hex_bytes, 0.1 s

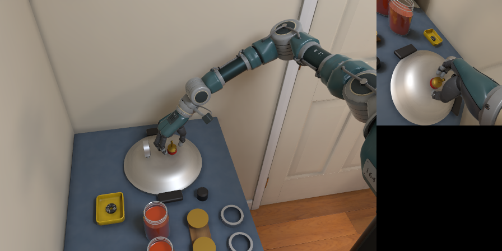R -53 860 770, 0 100 0, -89 0 -46, 47, tips 15 16 124, 24 77 125, 6 78 125, -10 40 66, -21 39 59. Base. Camera 944, 0 70 71, 100 0 0

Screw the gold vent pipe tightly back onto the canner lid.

8008008007EC7FA67282E800800800800800800800800800800800800800800800800800800
